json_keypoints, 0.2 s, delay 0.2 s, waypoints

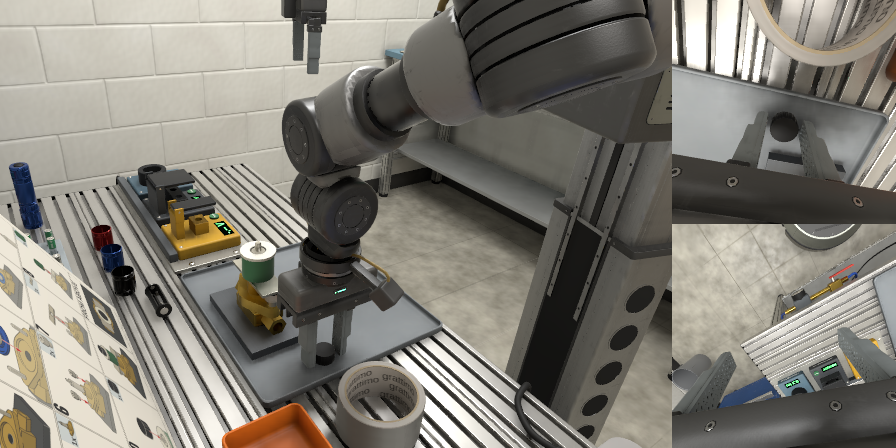R 412 -330 1129, 0 0 -100, 0 100 0, 110. L 504 188 878, 0 0 -100, 96 29 0, 35. Base. Camera 656 652 1325, -28 -83 -48, -96 29 6
{"right": {"points": [412.1, -329.8, 1249.2, 412.0, -394.8, 1129.3, 412.1, -264.8, 1129.2]}, "left": {"points": [504.4, 187.7, 998.2, 530.8, 195.9, 878.2, 478.1, 179.9, 878.2]}, "base": [0.0, 0.0, 0.000]}

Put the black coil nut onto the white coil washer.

{"right": {"points": [412.1, -330.1, 1249.1, 412.0, -395.2, 1129.2, 412.1, -265.2, 1129.1]}, "left": {"points": [505.2, 187.3, 998.0, 514.7, 190.1, 878.0, 495.0, 184.1, 878.0]}, "base": [0.2, 0.0, 0.000]}
